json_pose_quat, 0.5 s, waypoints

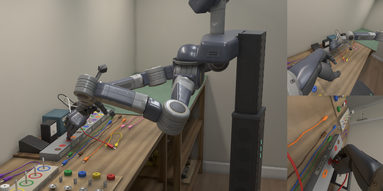R 610 250 57, 59 -1 -81, -9 99 -8, 0, tips 14 42 122, 15 62 127, 7 45 63, -10 43 56, -22 42 51. L 355 419 241, -24 -67 -71, -94 34 0, 13, tips 15 -27 125, 15 -67 125, 6 -43 74, -10 -40 66, -21 -39 59. Base. Camera -427 1780 681, 40 -89 -24, -91 -41 0
{"right": {"position": [0.610, 0.250, 0.057], "rotation": [0.308, -0.056, 0.950, -0.022], "gripper": 0.000, "thumb": [0.014, 0.042, 0.122], "index": [0.015, 0.062, 0.127], "middle": [0.007, 0.045, 0.063], "ring": [-0.010, 0.043, 0.056], "little": [-0.022, 0.042, 0.051]}, "left": {"position": [0.355, 0.419, 0.241], "rotation": [0.313, 0.530, -0.756, 0.222], "gripper": 0.013, "thumb": [0.015, -0.027, 0.125], "index": [0.015, -0.067, 0.125], "middle": [0.006, -0.043, 0.074], "ring": [-0.010, -0.040, 0.066], "little": [-0.021, -0.039, 0.059]}, "base": [0.000, 0.000, 0.000]}

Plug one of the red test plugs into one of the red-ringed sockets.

{"right": {"position": [0.610, 0.243, 0.041], "rotation": [0.301, -0.055, 0.952, -0.031], "thumb": [0.019, 0.072, 0.105], "index": [0.024, 0.022, 0.104], "middle": [0.007, 0.045, 0.062], "ring": [-0.011, 0.043, 0.056]}, "left": {"position": [0.357, 0.420, 0.241], "rotation": [0.314, 0.530, -0.756, 0.222], "thumb": [0.016, -0.027, 0.124], "ring": [-0.010, -0.041, 0.065], "little": [-0.022, -0.039, 0.060]}}
